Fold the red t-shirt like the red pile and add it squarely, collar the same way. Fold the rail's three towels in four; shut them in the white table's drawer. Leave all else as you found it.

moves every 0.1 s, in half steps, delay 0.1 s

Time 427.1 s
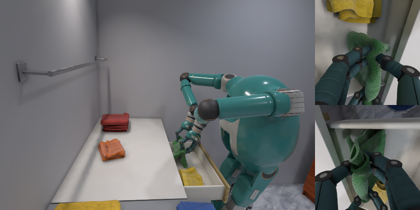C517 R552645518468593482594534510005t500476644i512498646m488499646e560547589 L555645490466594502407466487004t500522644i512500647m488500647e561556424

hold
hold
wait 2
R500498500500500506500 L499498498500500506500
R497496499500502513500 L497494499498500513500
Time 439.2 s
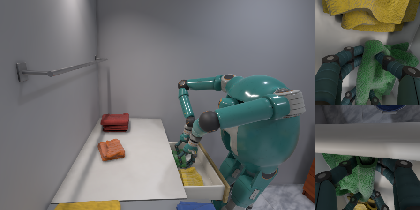C517 R555668518480597483597522511030t500472645i512517646m488521647e556560581 L557669489478597503403479487028t500526644i512481647m488480647e564570425

R504500501502500493500t500490500i500521499m500510499 L504502499502500493500t500513501i500482499m500488499
R504502501502500493500t500493500i500516499m500503500 L504502501502500493500t500509501i500486500m500492500
R504502501500500494500i500512500 L504502501500500494500i500489500m500498500
R504500501500500494500t500499501 L504502501500500494500
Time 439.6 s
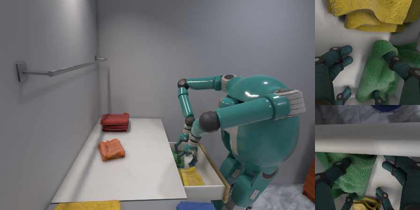C517 R556668519484598484598517511060t500460645i512538645m488535646e555558579 L558668489482598504402483487060t500540646i512463645m488464646e564569425

R504500501500500494500i500505501 L504500501500500494500t500501500i500495501m500501500
R504500499500498494500t500502500i500500501 L504500501502500493500t500499500i500499501
Rt500504500i500493501 Lt500497500i500505501
R503500501501500496500t500505500i500492501 L504502501501500496500t500495500i500507500
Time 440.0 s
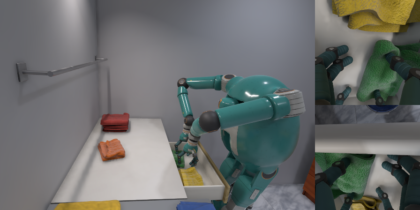C517 R557667519489598484598513512063t500459646i512543646m488535646e555556578 L559668489486599505402487487065t500543646i512458646m488464646e564569424

R504500501501500496500i500493501 L505500503501500496500t500494500i500506500
R503500501501500496500t500504499 L503500501501500496500t500494500
Rt500504499i500498500 L503502501t500494500
R500500500 Lt500494500
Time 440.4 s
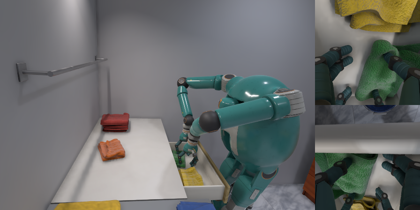C517 R557667519491598484599511512056t500463645i512536647m488535646e554555578 L559668490488599505401489487058t500539646i512464646m488465646e564569424

R502494499500500500500t500503500 L503494501
R502484499 L504486501500500500500
R503476501501500502500 L504478501501500502500
R504474501499500503500t500499500 L503472501501500502500
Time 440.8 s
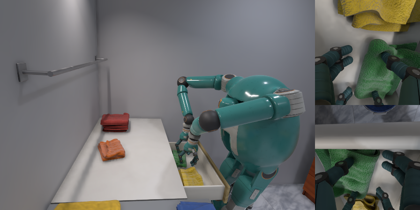C517 R558665519491598485599511512052t500466645i512535647m488535646e554553578 L560666490488599505401489487053t500535646i512464646m488465646e564568423

R504472499499500503500 L503470501499500503500t500500499e494474502
R502472499501500502500t500498500 L503472501499500503500t500502500e493474504
R504476499501500502500 L503476501
R504482501 L503482501501498502500
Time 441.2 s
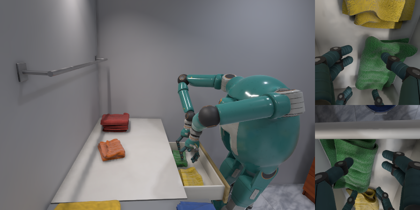C517 R558659519489598484598513512054t500465645i512535647m488535646e555549580 L560659490486599505402487487053t500535645i512464646m488465646e563563423

R500488500499500503500 L503488501
hold
hold
hold
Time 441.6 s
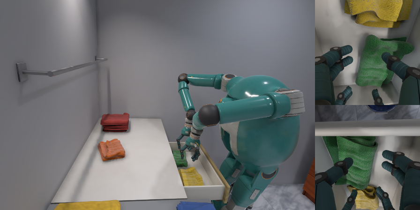C517 R559657519488598484598514512054t500464645i512535647m488535646e555548581 L561657490485599505402486487054t500536646i512464646m488465646e562562423

R504508499500500506500
R505516496500500513500
R506520494497502518500 L500502500
R504520494497502522500
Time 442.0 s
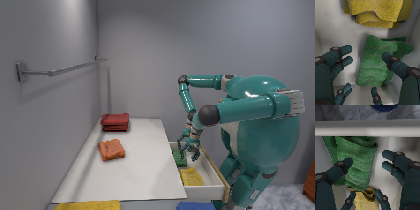C517 R559659518482597484597520512054t500464645i512535647m488535646e556551582 L561657490485599505402486487054t500536646i512464646m488465646e562562423

R503520497497502524500
R499518496497502522500
R491514497498502520500
R485508499499502515500
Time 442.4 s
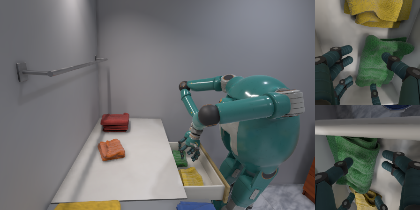C517 R559663518466592482593536509054t500464645i512535647m488535646e559562584 L561657490485599505402486487054t500536646i512464646m488465646e562562423

R487504498499500509500
R491500499
R491498499
R489496499
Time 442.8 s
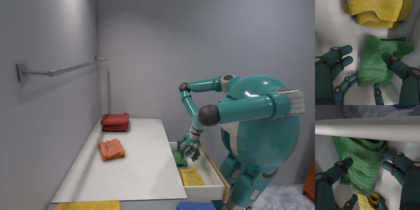C517 R556663517460590482590542509054t500464645i512535647m488535646e560565584 L561657490485599505402486487054t500536646i512464646m488465646e562562423

R489496499
R487496500
R487496500
R487496498
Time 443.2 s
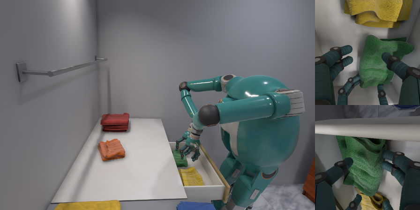C517 R553662517460590482590542509054t500464645i512535647m488535646e559564584 L561657490485599505402486487054t500536646i512464646m488465646e562562423

R489496497
R491496499
R491498499
R493498498
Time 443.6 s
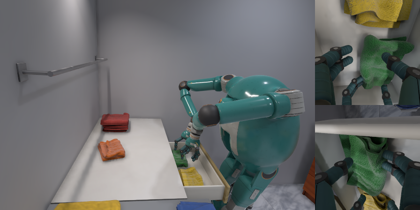C517 R551661517460590482590542509054t500464645i512535647m488535646e558562583 L561657490485599505402486487054t500536646i512464646m488465646e562562423

hold
hold
hold
R496498501
R492496501
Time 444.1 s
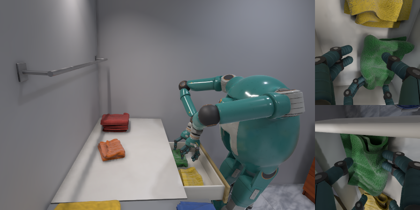C517 R550661516460590482590542509054t500464645i512535647m488535646e558562583 L561657490485599505402486487054t500536646i512464646m488465646e562562423

R491496499
R491496499
R491494499
R493494498
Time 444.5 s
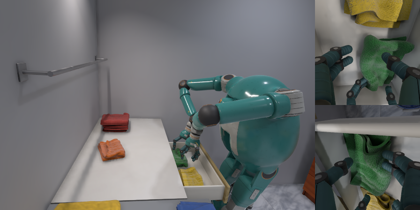C517 R548660516460590482590542509054t500464645i512535647m488535646e558560583 L561657490485599505402486487054t500536646i512464646m488465646e562562423

R496498499
hold
hold
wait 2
R518502503501500497500t500505500i500495500m500495500 Lt500495500i500505500m500505500
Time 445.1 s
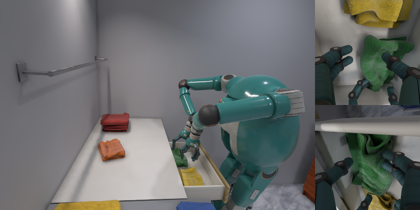C517 R547659516460590481590542509054t500464645i512535647m488535646e558559583 L561657490485599505402486487054t500536646i512464646m488465646e562562423

R533506504500500494500
R537506505501500491500i500495500m500495500 Lt500495500i500505500m500505500
R535502503501500489500t500501500i500499500m500499500 Lt500499500i500501500m500501500
R527492504500498487500t500506499i500495499m500496499 Lt500494499i500504500m500504500
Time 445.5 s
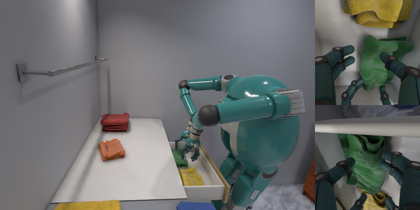C517 R553660517464592482592538509046t500468645i512531647m488531646e558560583 L561657490485599505402486487045t500531646i512469646m488469646e562562423

R518478504502498487500t500502500i500498500m500498500 L500498500t500498500i500503500m500503500
R511458503502500487500t500505499i500495499m500496499e491446497 L499486498t500495499i500504500m500504500
R504444501502500487500t500499501i500500501m500499501e491434499 L497472499499500503500t500501500i500501500m500501500
R500440500e497438503 L497460497500500506500
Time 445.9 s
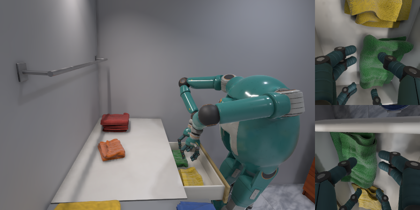C517 R558656518473595483595529510039t500472645i512528646m488528646e557554584 L561656490485599505402486487039t500528645i512472646m488472646e562561422

R500444500501500496500 L499454496500500506500
R497448499 L497446497498500507500
R495452497 L497444497498500507500
R491458499 L497446497498500507500
